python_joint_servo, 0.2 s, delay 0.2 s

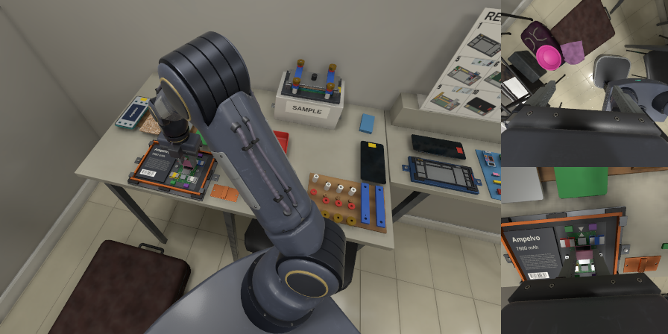R joints -31 49 -35 91 7 48 52, 511 -148 43, 0 0 -100, -77 -64 0, 31. L joints 24 -13 5 87 -18 98 -23, 276 407 365, 0 0 -100, 0 -100 0, 110. Torso joints 532. Base. Head -36 56. Camera 30 -41 674, 46 -33 -83, -59 -81 0
right.servo_j([-0.545, 0.854, -0.604, 1.595, 0.124, 0.830, 0.902])
right.gripper.move(0.031)
left.servo_j([0.424, -0.228, 0.088, 1.525, -0.313, 1.717, -0.403])
left.gripper.move(0.110)
torso.move(0.532)
base.move(0.000, 0.000, 0.000)
head.move(-0.631, 0.970)

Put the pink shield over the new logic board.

right.servo_j([-0.535, 0.872, -0.595, 1.592, 0.131, 0.811, 0.901])
right.gripper.move(0.000)
